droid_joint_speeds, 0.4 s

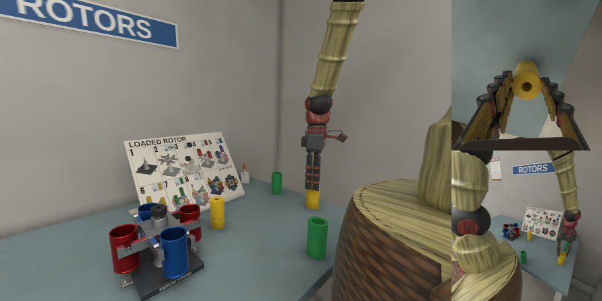R joints 20 13 41 100 0 26 -56, 483 -167 98, 0 0 -100, 58 -82 0, 42. Torso joints 280. Base. Camera -45 396 349, 91 -38 -18, -39 -92 -2

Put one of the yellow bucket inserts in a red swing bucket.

[-0.01, -0.03, -0.01, 0.02, 0.00, 0.02, 0.01, 0.71, 0.000, 0.000, 0.000, 0.000]
